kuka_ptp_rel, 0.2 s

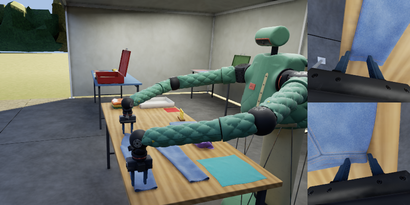R joints 75 37 -86 69 -100 81 -58, 958 -295 35, 0 0 -100, 100 1 0, 46. L joints 80 30 -94 56 87 -77 -64, 1015 304 35, 0 0 -100, -100 -1 0, 45. Torso joints 679. Base. Camera 1225 1171 644, -29 -92 -25, -96 29 3

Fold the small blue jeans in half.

R: PTP_REL {A1 -0.03, A2 -0.06, A3 -0.01, A4 -0.07, A5 -0.02, A6 -0.04, A7 -0.01}
L: PTP_REL {A1 -0.04, A2 -0.10, A3 0.05, A4 -0.31, A5 0.01, A6 0.01, A7 -0.21}
